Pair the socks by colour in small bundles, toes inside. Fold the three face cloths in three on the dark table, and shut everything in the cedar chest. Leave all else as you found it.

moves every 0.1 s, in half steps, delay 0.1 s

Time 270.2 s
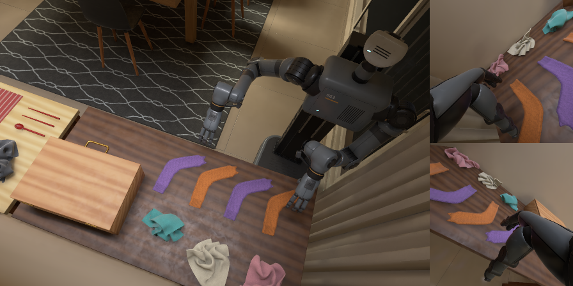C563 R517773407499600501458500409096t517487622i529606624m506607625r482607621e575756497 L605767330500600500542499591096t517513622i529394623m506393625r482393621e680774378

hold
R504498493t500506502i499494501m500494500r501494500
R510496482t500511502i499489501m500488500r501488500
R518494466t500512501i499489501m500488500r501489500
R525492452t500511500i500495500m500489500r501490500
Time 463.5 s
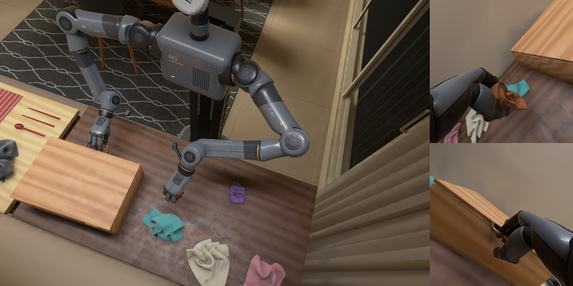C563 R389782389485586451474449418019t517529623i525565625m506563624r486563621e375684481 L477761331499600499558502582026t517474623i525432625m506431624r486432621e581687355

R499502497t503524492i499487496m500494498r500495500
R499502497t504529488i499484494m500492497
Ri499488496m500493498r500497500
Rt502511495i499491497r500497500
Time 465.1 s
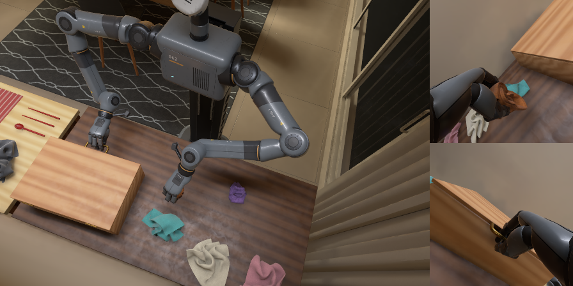C563 R389782388486586452474450418000t517538624i524553624m506551625r487552621e375685481 L477761331499600499558502582026t517474624i525432625m506431624r486432621e581687355

R501486503506500499500t502515495i499491497m500496498r500499500
R499482502508500498500t503525488i499484493m500492496
R500476500508500498500t504525488i499485493r500495498
R498468499508500498500t504527486i499484492m500493496
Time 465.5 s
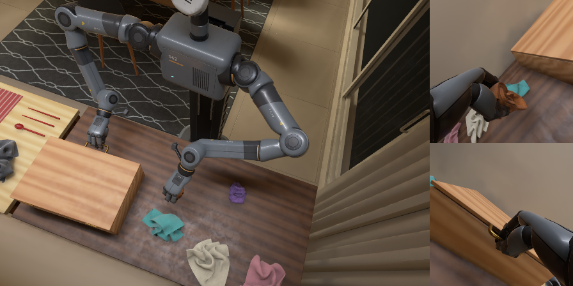C563 R389778388487589457474455415000t516543622i524551624m506549623r487551621e375680483 L477761331499600499558502582026t517474624i525432625m506431624r486432621e581687355

R497462498509500497500m500493496
R496456495512500496500i499484492
R496454492513500495500 Lt499500500
R496454492513500495500
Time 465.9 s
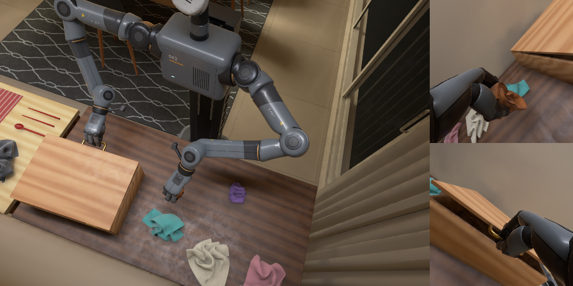C563 R389771388489593464473462411000t516543622i524551624m506549623r487549621e377674486 L477761331499600499558502582026t517474624i525432625m506431624r486432621e581687355

R494454491512500496500
R493450488512500496500
R493448486514502497500
R491450484514502497500r500498499
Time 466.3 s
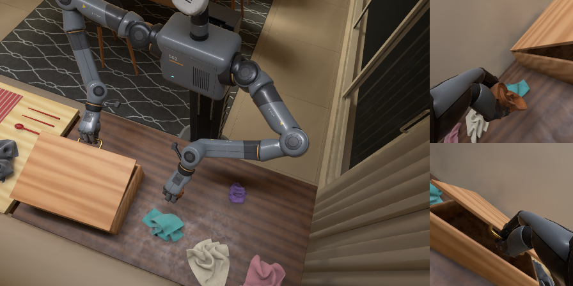C563 R388759385492596475471474408000t516543622i524551624m506549623r487547620e380664490 L477761331499600499558502582026t516475624i525432625m506431624r486432621e581687355

R492450483512500496500r500498499
R492450480512500496500 Lt501500500
R490452479512500496500
R492456480509500497500
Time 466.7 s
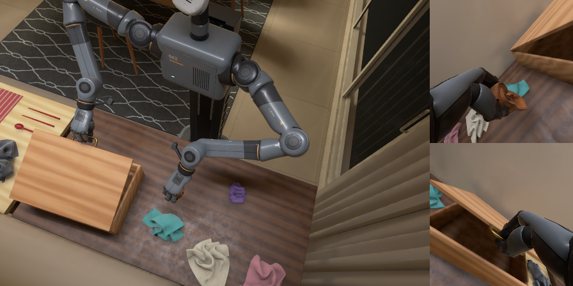C563 R387748381496599484471483406000t516544622i524551624m506549623r487546619e382661492 L477761331499600499558502582027t517475624i525432625m506431624r486432621e581687355

R493464481506500499500
R493474486504500501500
R497484491
R498492496
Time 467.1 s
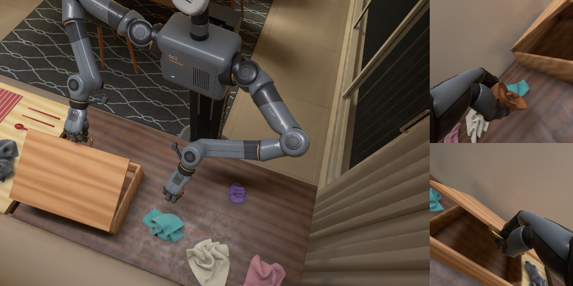C563 R386741378496599487471487405000t516544622i524551624m506549623r488546619e382660492 L477761331499600499558502582027t517475624i525432625m506431624r486432621e581687355

R498498499 Lt500499500
hold
Lt499499500
hold
R498498499
R497492493
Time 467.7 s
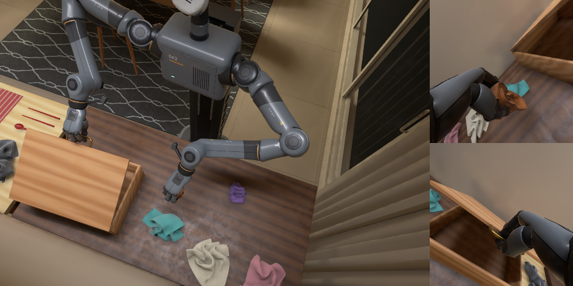C563 R386741377496599487471487405000t516544622i524551624m506549623r487546619e382660492 L477761331499600499558502582026t516475624i525432625m506431624r486432621e581687355

R495482487
R492474483501500498500 Lt500499500
R492468476503500499500
R490460469
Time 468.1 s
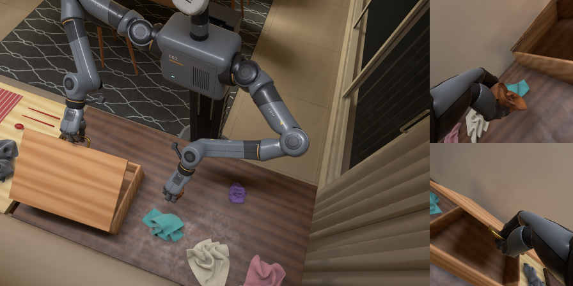C563 R385736374497599488471487405000t516544622i524551624m506549623r488546619e382660490 L477761331499600499558502582026t516474624i525432625m506431624r486432621e581687355

R487456462
R485454458
R484452453 Lt501500499
R483454450503500499500e477508431
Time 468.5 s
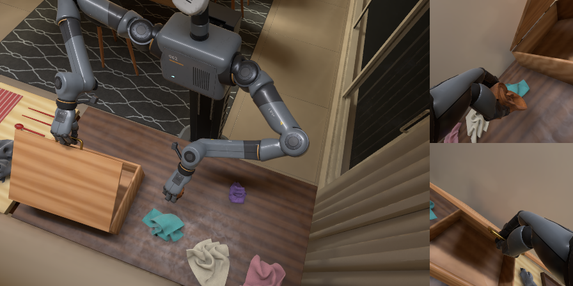C563 R382726366496599488471488405000t516544622i524551624m506549623r488546619e379661485 L477761331499600498558502582026t516474624i525432625m506431624r486432621e581687355

R483456447501500498500
R481456442499500502500
R481462442496500502500
R481462442493500503500
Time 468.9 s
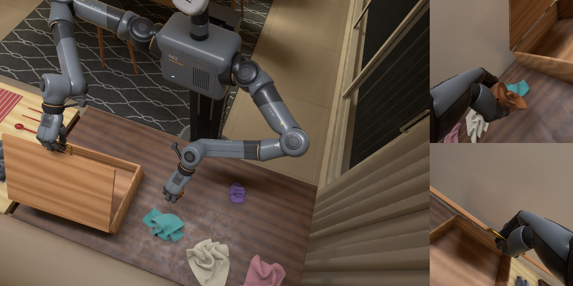C563 R379717356497599489471488405000t516544622i524551624m506549623r488546619e377661477 L477761331499600498558502582026t517475623i525432625m506431624r486432621e581687355

R480466443491502503500 Lt500499501
R481468442489502502500
R481472439488500504500t504519492i499488495m500495498r500501501
R479476438488500504500t504520490i499487494m500494497
